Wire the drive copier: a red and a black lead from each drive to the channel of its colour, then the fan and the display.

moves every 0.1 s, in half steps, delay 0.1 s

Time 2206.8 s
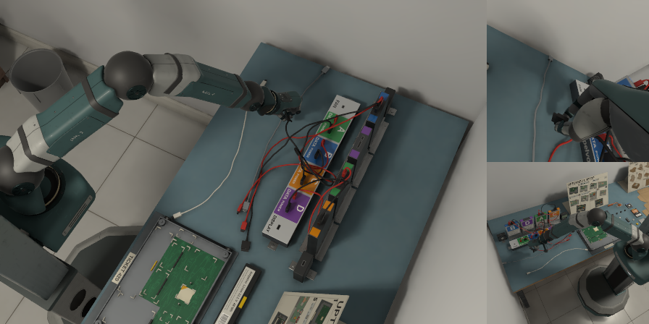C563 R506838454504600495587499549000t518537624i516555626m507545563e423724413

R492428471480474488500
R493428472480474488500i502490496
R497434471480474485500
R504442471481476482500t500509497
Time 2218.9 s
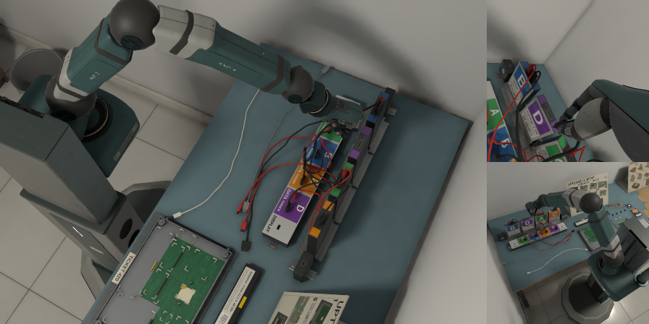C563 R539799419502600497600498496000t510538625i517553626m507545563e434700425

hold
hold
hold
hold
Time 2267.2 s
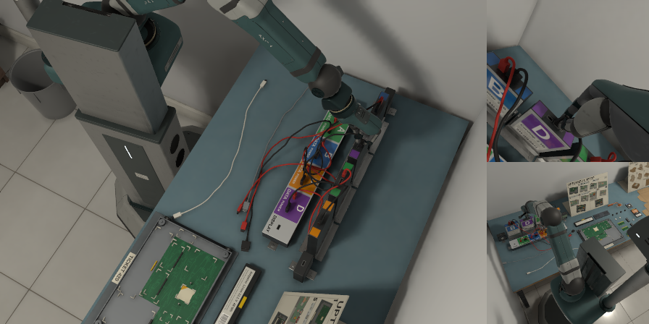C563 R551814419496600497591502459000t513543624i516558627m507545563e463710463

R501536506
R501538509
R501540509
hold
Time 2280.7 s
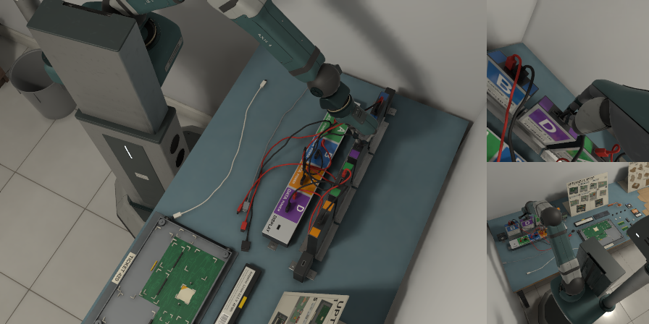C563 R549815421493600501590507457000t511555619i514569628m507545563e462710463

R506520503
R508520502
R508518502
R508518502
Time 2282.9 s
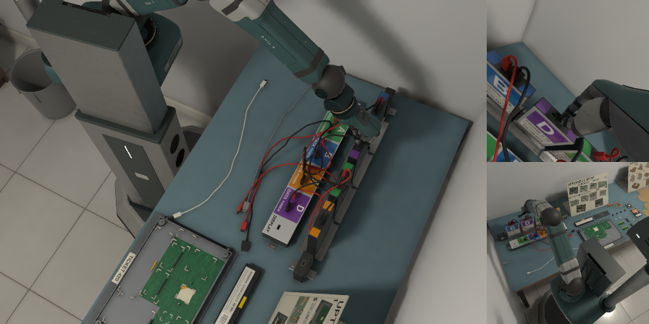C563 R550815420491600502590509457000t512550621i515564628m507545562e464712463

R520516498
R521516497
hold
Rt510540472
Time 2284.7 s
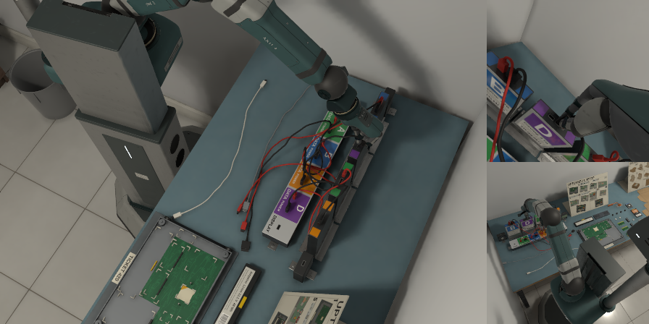C563 R551815419490600502590509457000t513546623i515561627m507545562e464712462

hold
R511516503t509541473i513445464
Rt508537477i511448469
R509516504t508535480i511450472
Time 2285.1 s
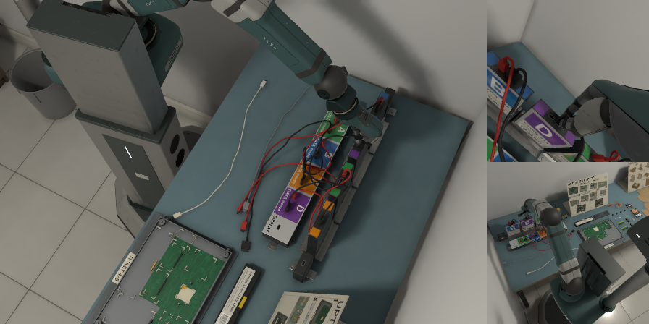C563 R551815420491600502590509457000t513546623i515561627m507545562e464712462

Rt507533482i510452474
R507516505t507532482i510454475
Rt506533483i509456477
Rt507533483i509458478
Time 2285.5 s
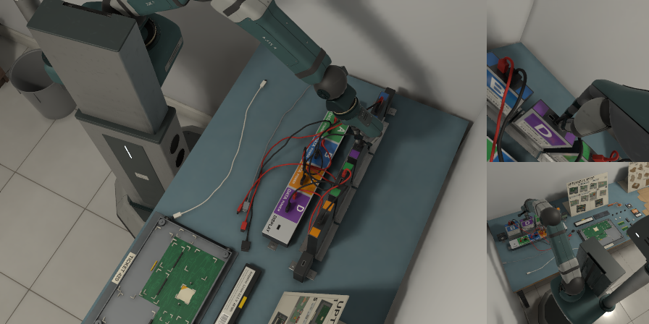C563 R551815419491600501590509457000t513543624i515559627m507545562e464712463

Rt506532483
Rt506533483
hold
R504516507i508461479
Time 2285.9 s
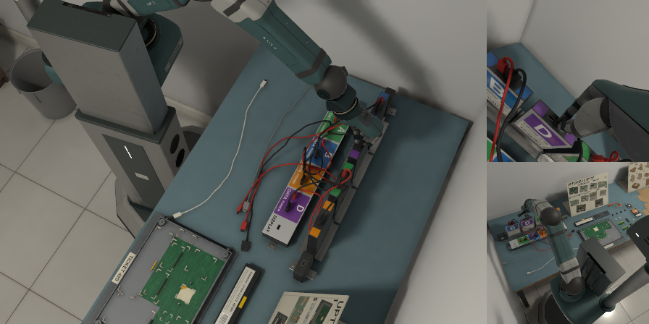C563 R552815419491600501590508457000t513541625i516557627m507545562e464712462

hold
R501516506
Rt506533484i508461480
R501516509
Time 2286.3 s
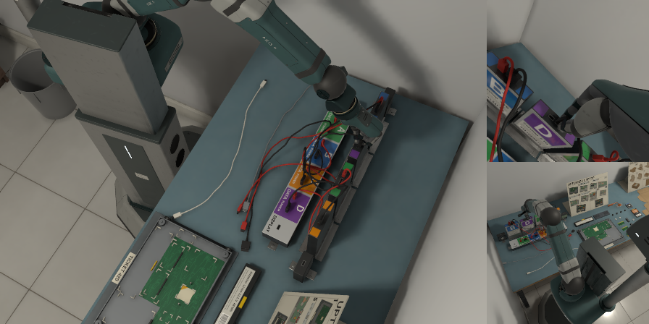C563 R551815419492600501590508457000t513541625i516557627m507545562e464711463

hold
hold
hold
R500518507
hold
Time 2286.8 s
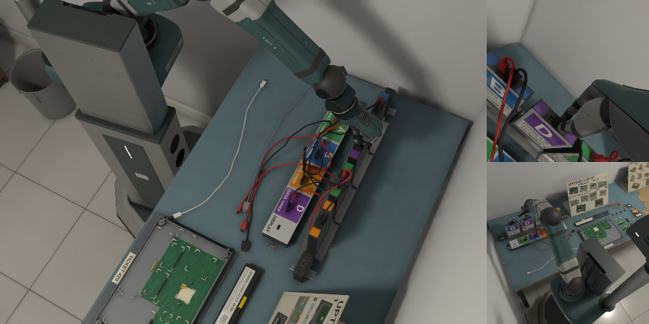C563 R551815420492600501590508457000t512541625i516557627m507545562e463711463

hold
hold
R500514507500500500500t506530486i507464482
R499512505501502497500t505528488i506467485
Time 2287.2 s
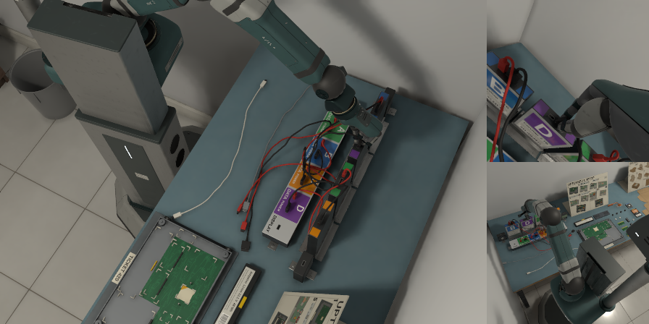C563 R551815420492600501590507457000t512541625i516557627m507545562e463711463

R499510505502504496500t505526489i506468486
R498508504502506496500t505525490i506470487
R499504503502504496500t505524490
R499502503501504497500i505472488
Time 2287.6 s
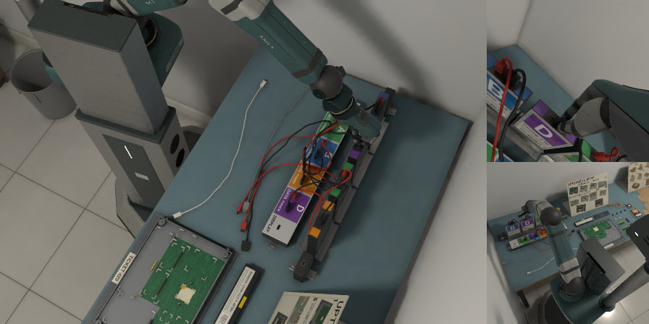C563 R551815420496600502588505454000t513540625i516556627m507545562e463710463

R499502503501502497500t505524491
Rt505523491i505473489
hold
R499504503
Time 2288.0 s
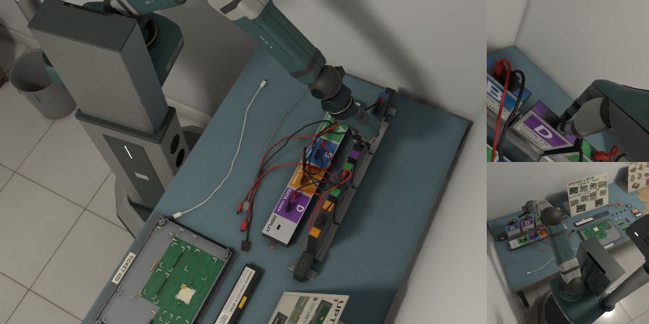C563 R551815420497600502588504453000t513539625i516556627m507545562e462710463

hold
R498502501
hold
R497504499
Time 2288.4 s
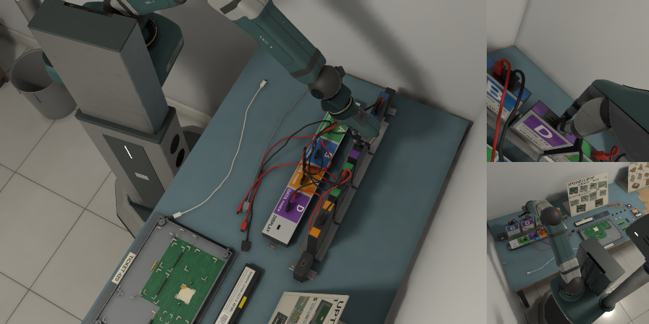C563 R551815419497600502588504453000t513539625i516556627m507545562e462710463

hold
R497502499500500500500
R496502498
hold
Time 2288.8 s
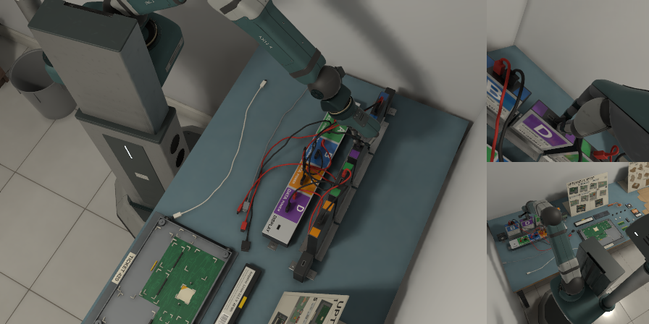C563 R551815419497600501588503453000t513539625i516556627m507545562e462710463

hold
hold
R497504499498498501500
R498506501497496502500
R498508501498494504500
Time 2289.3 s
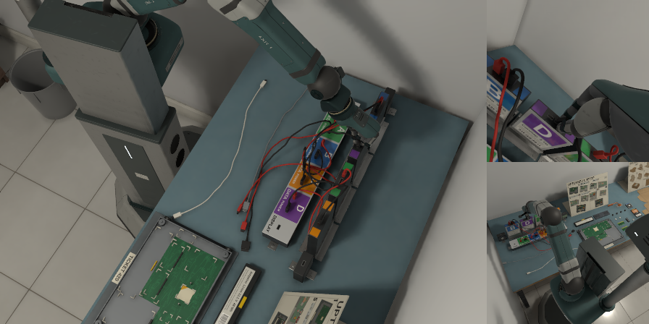C563 R551815419497600501589503454000t513539625i516556627m507545562e462710463

R498510501498494504500
R498512501497494502500
R497514502497494502500
R497516502498494504500
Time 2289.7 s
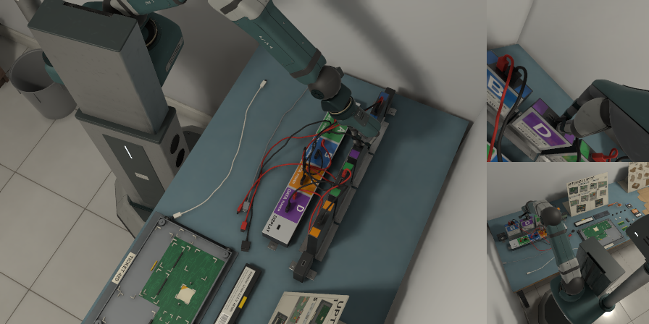C563 R551815419496600498590503457000t513539625i516556627m507545562e462710463

R498518501498494504500
hold
hold
R497514502504504500500t503522492i504475490
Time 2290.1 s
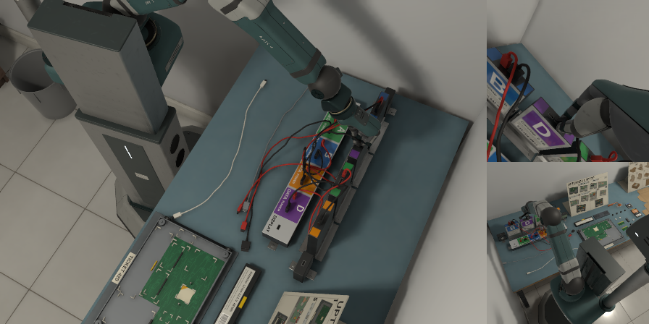C563 R551815419495600496592503460000t514539625i516556627m507545562e463710463

R497512502506510499500t503521492i504476491
R498512501508512498500t503520493i504477491
R499510503508512498500i503478491
R499508503508512498500t503519493i503479492
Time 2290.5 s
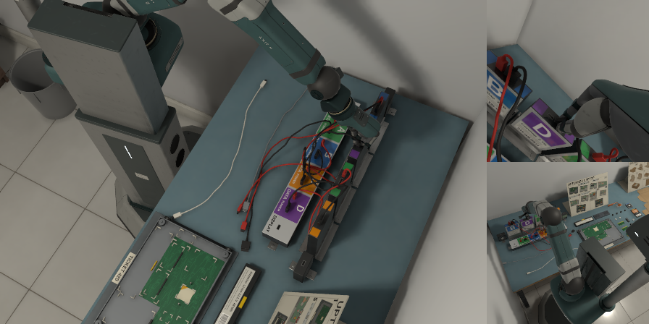C563 R551815419497600500589503454000t513539625i516555627m507545562e462710463

R499506503508512498500
R499504503508512498500
R501504502508512498500t505518494
hold
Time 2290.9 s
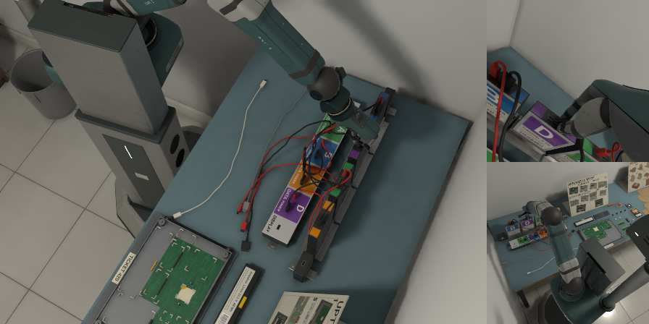C563 R551815419500600506585503447000t512539625i516556627m507545562e462710463

hold
Ri503479492
R501504506
hold
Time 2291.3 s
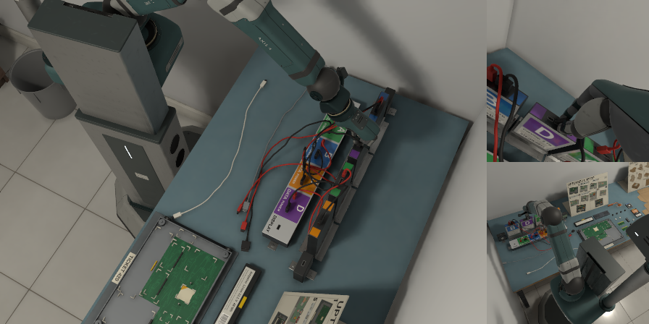C563 R551815419500600507583504445000t513539625i521556627m507545562e462710463

R504506507
R505506509500500500500
hold
hold
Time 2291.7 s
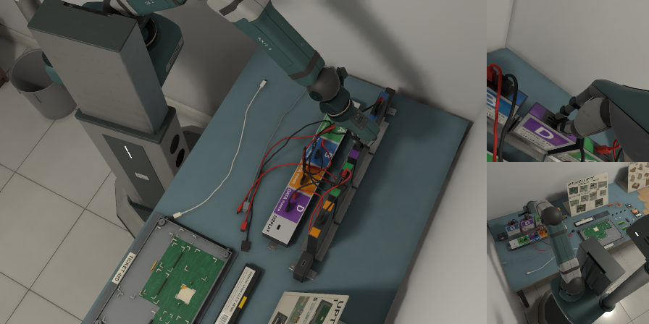C563 R551815420500600507583504445000t511541625i525550626m507545562e462710463

Rt506515495i496491496
Rt506517494i498492496m500500501
Rt507527488i500483490
Rt510532483i503476484
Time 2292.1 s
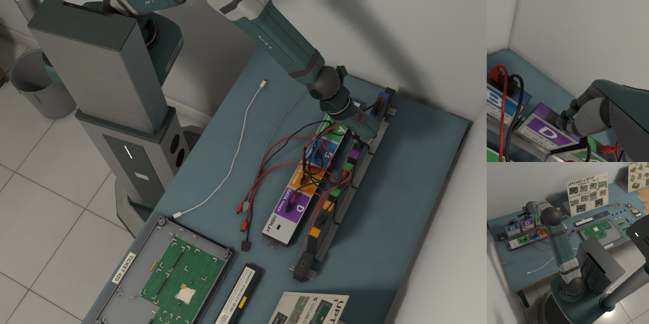C563 R551816421500600507584504445000t508544624i519541622m507545563e462710463

Rt511533484i505476484
Ri505480486
Ri503485489m500500499
hold
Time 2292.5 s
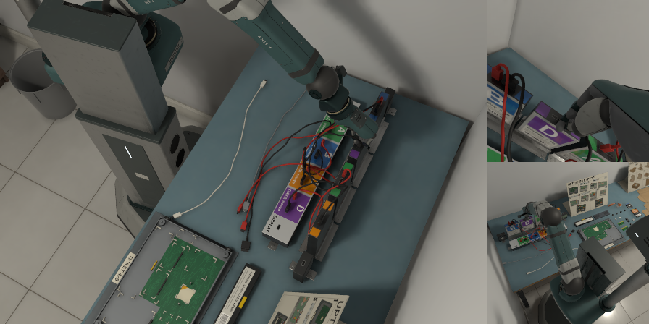C563 R550816421500600507584504445000t509546623i520533618m507545563e462710463

Ri503486490
R509500495
hold
hold
hold
R508500493
hold
R507500492
hold
R507498492
R506498490
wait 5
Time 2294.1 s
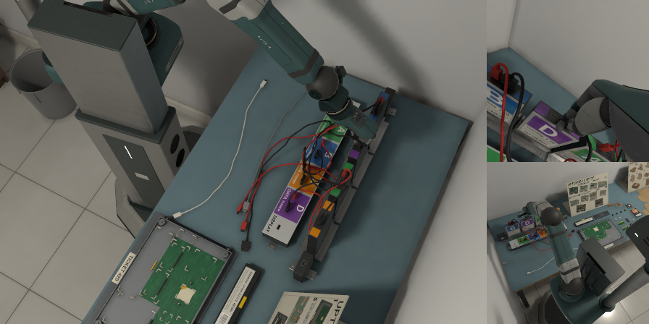C563 R550816421500600507584504445000t509547623i520533618m507545563e462710463

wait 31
R510500497t509526487i502490493m500500501
R510500501t507509496i499506502m500501503
R509498504501500497500t506488501i496526507m500499508
R513498506t506480502i495532507m500499510
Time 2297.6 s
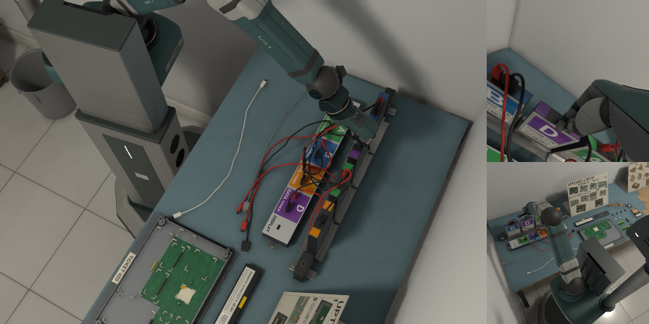C563 R550816421500600508584504445000t508547622i520535618m507545564e462710463

R513496506t508479502i495531507
R510496506498496501500t508485502i496528506m499500505
Ri498519503
R503500501498496501500t500499500i500505501
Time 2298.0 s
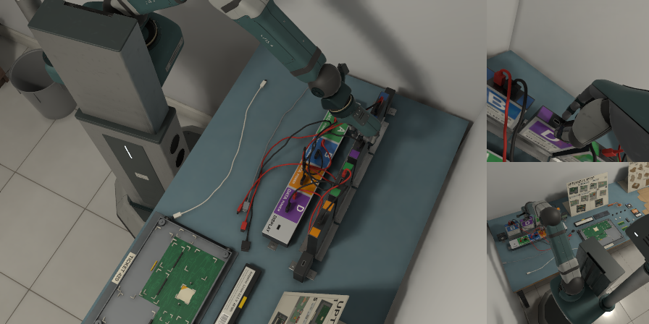C563 R553815422500600507585504447013t515527624i515567625m506544574e463710464

R500500500496496500500t499500500i500498500
R500498500495494499500i500495499
R500498500495496499500t500501500
R498500501496496498500i500498500
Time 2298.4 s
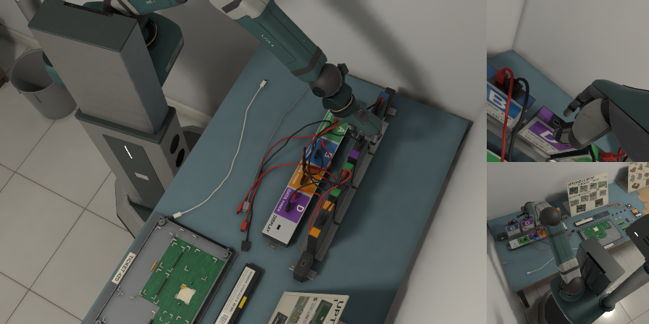C563 R553815422500600504586502450014t515527624i515568625m506544574e463710464

R498500501495496499500
R500498500496496500500i500499500
hold
hold
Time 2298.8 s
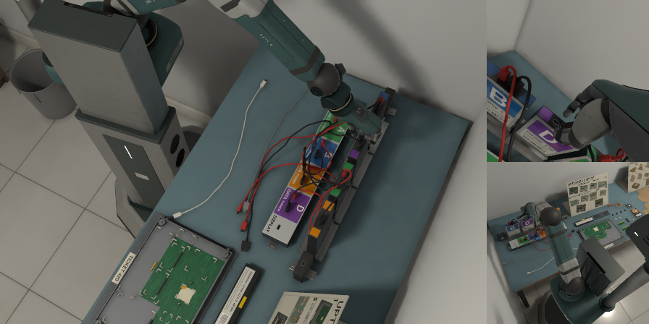C563 R553815422501600501588500452013t515527624i515567625m506544574e462709464

R500500500500500500500
hold
R500498500
R497490499
R496480498
R498478497
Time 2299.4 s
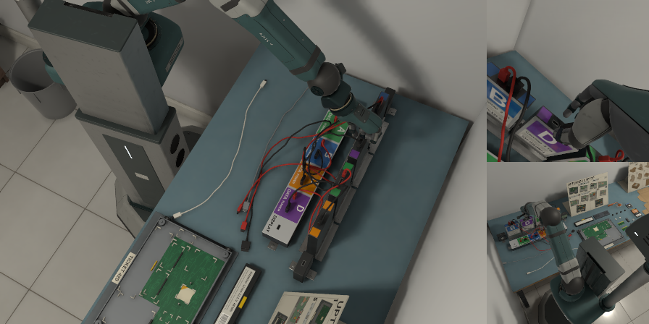C563 R553813422501600501588500452013t515527624i515567625m506544574e462708464

R499482498
R500486500
R500490500
R500494500
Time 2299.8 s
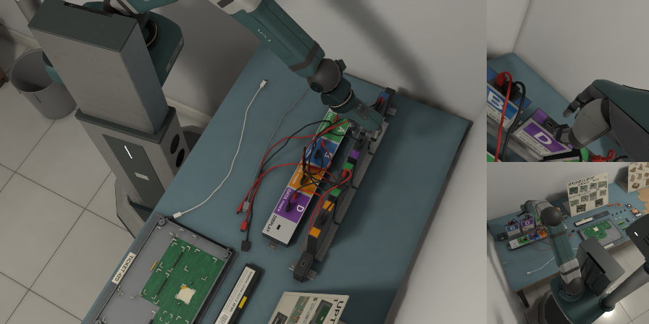C563 R552810422501600501588500452013t515527624i515567625m506544574e460707465

hold
hold
R497508495500502500500
R494514490500504500500t500504499i500496499m500500499
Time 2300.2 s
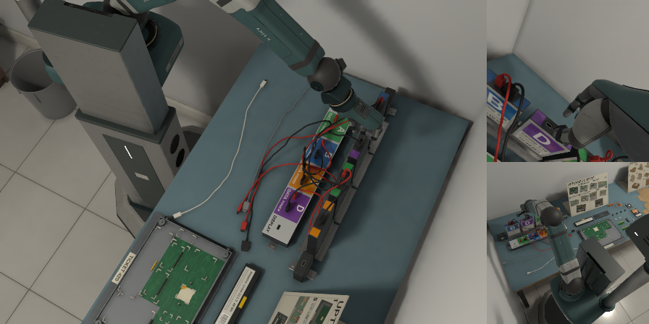C563 R552810421501600501588500452013t515527624i515567625m506544574e460707465

R494514485503506501500t500503500i500497500m501500500
R496512486505508501500m500500499
R496508486505510501500t500502501i500498501m500500501
R496506486505510501500t500502500i500497500m499500500
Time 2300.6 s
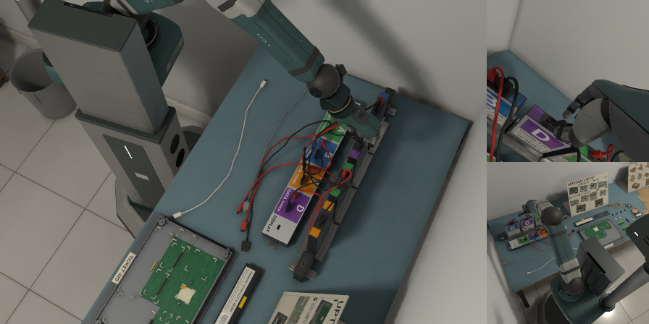C563 R551813418500600505585502447008t515530624i515564625m506544574e461709463

R497504490t500503500i500496500m500500501
R497502495t500505500i501494500
hold
Rt500504500i501495500
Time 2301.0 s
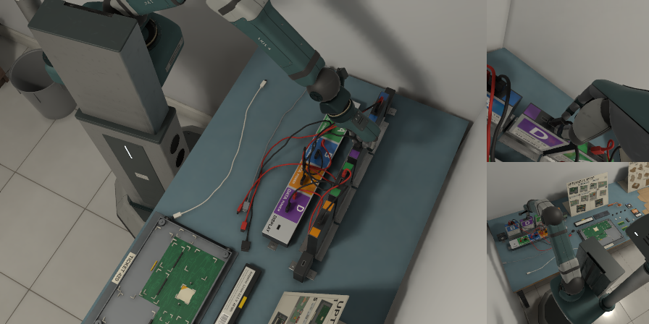C563 R551813417500600506583503445001t515535624i516558626m506544575e461709462

Rt500505500i500494500
hold
Rt500504499i500495499m500500499
Rt501511497i502489496m500500497
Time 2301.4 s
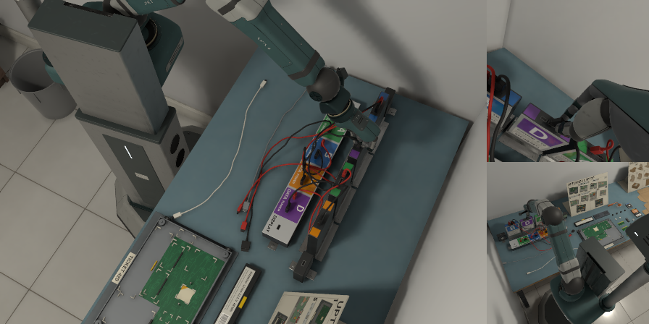C563 R551813417500600506584503445000t515536625i516556627m506544574e461709462

Rt501516495i503484494
Ri503484494m500500497
Rt502519493i503481492m500500497
R500502500t503528487i505471486m500500497
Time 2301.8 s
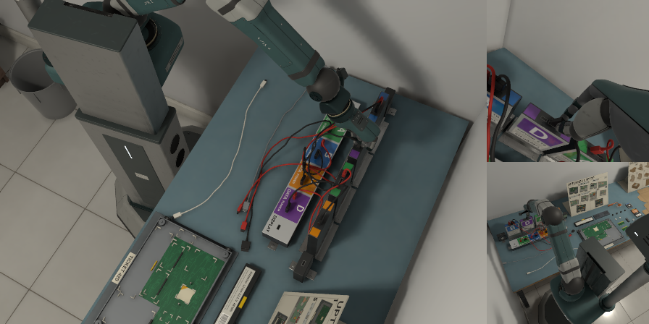C563 R551813417500600506583503445000t515538625i518555626m506544571e461709462

R500506500t504534483i505466481m500500497
R499508503m500500497
R499510503i505466480m500500497
R498512501501500502500m500500497
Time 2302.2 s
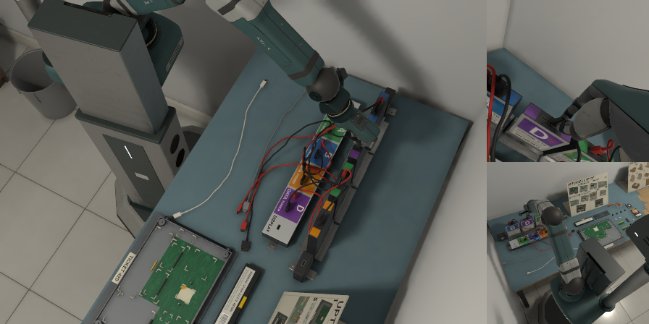C563 R551813417500600506583503445000t514539624i517555626m506544567e461709462

R498514501
Ri507466481m500500497
R498514501
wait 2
R499516503499496503500
